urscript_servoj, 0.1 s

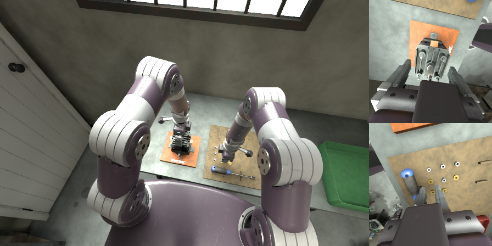R joints -12 49 35 93 -1 3 -77, 387 -119 875, 0 0 -100, 100 1 0, 25. L joints -11 33 37 91 0 19 -79, 423 118 966, 0 0 -100, -100 0 0, 94. Torso joints 858. Base. Camera 13 15 1721, 54 11 -84, 21 -98 0
servoj([-0.2130, 0.8574, 0.6033, 1.6220, -0.0119, 0.0580, -1.3511]) # right
rq_move(188) # right
servoj([-0.1931, 0.5772, 0.6473, 1.5914, 0.0022, 0.3261, -1.3791]) # left
rq_move(0) # left
set_torso([0.858])
set_base([0.000, 0.000, 0.0000])

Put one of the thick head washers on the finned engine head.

servoj([-0.2123, 0.9108, 0.6045, 1.5786, -0.0114, 0.0466, -1.3520]) # right
servoj([-0.1786, 0.4507, 0.6187, 1.6719, -0.0170, 0.4054, -1.3149]) # left
set_base([0.000, 0.000, 0.0004])
